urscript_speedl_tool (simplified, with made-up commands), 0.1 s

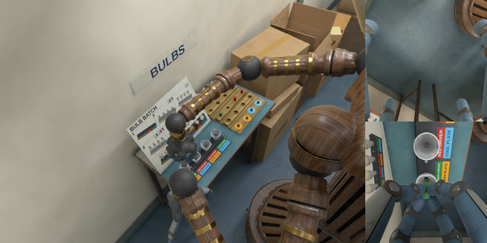R -115 1077 622, 1 100 0, 8 0 -100, 10, tips 0 -15 178, 15 0 178, 0 14 179, -14 0 178. L -75 958 314, 0 100 0, 67 0 75, 195, tips 0 110 179, 110 0 179, 0 -110 179, -110 0 179. Base. Camera 1219, -9 78 62, 99 11 0

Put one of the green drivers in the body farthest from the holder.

right: speedl(in_tool([-0.025, 0.029, 0.056, 0.00, 0.00, 0.00]), a=5)
right: rq_move(255)
right: set_thumb([0.000, 0.000, 0.000])
right: set_index([0.000, 0.000, 0.000])
right: set_middle([0.000, 0.000, 0.000])
right: set_ring([0.000, 0.000, 0.000])
left: speedl(in_tool([0.000, 0.000, 0.000, 0.00, 0.00, 0.00]), a=5)
left: rq_move(0)
left: set_thumb([0.000, 0.000, 0.000])
left: set_index([0.000, 0.000, 0.000])
left: set_middle([0.000, 0.000, 0.000])
left: set_ring([0.000, 0.000, 0.000])
set_base([0.000, 0.000, 0.00])
